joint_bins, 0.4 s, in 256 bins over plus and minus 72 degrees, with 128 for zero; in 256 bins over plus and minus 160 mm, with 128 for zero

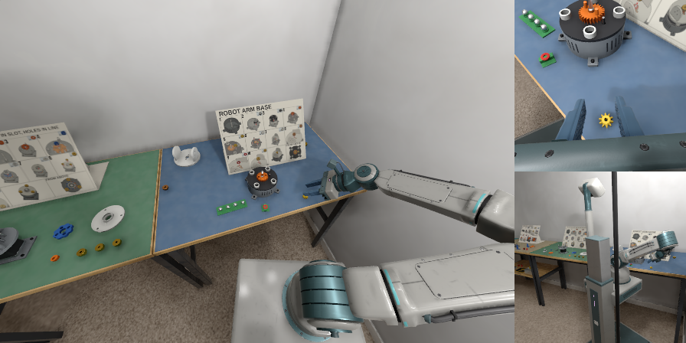R joints 92 59 79 132 -19 34 105, 430 -41 68, 26 68 -68, 94 -35 0, 38. Torso joints 484. Base. Head 2 48. Camera 2 152 644, 67 2 -74, 4 -100 0

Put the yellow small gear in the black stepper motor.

131 136 127 123 127 137 120 87 127 128 128 128 128 128
